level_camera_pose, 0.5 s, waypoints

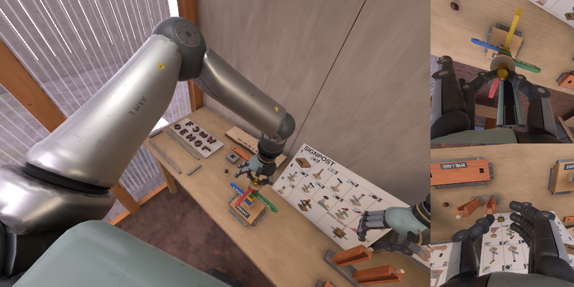R 467 544 128, -19 98 -5, -69 -10 72, 27, tips 0 -23 145, 23 21 147, 0 22 147, -23 22 147. L 164 575 342, -2 100 1, 85 3 -53, 15, tips 0 18 144, 23 -89 140, 0 -15 145, -23 -79 145. Base. Camera 834, 0 73 69, 100 0 0
R617636282481598495431490572027t500500500i500500500m500500500r500500500 L541644335498600501585503447015t500500500i500500500m500500500r500500500 B500500500

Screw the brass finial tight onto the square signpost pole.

R617636282481598495431490572028 L541644336501600502486502401001t500485494m500520492
